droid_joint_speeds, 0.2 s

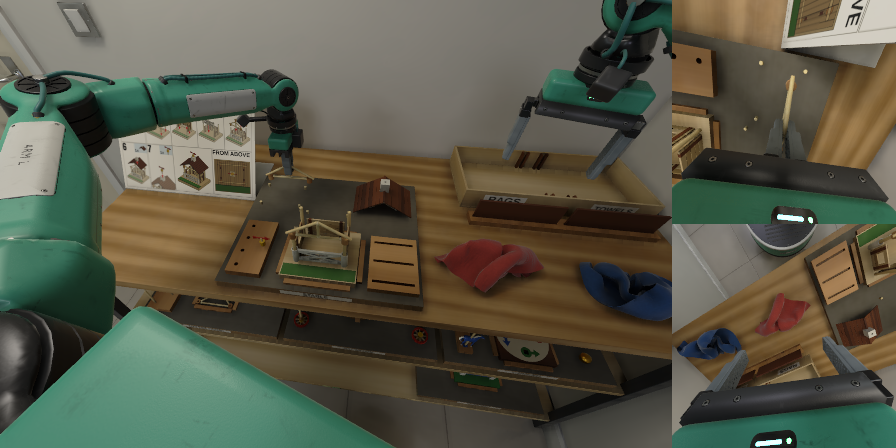R joints 108 26 -90 85 -75 99 -120, 624 -99 314, 0 0 -100, 0 100 0, 110. L joints 100 56 -108 83 96 -81 -46, 653 435 112, 1 1 -100, 95 31 1, 6. Torso joints 602. Camera 128 37 573, 62 30 -73, 44 -90 0

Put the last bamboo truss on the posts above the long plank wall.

[0.00, -0.01, 0.00, -0.01, 0.00, 0.00, 0.00, 0.00, 0.26, 0.04, -0.07, 0.57, 0.05, -0.10, 0.50, 1.00, -0.002]
